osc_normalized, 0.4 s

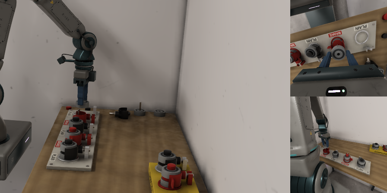R 359 206 106, 1 1 -100, 11 99 1, 49. Camera 534 -1403 543, 4 97 -24, 100 -2 8

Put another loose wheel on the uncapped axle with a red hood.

[-0.054, -0.009, -0.112, 0.000, 0.000, 0.000, 0.21]
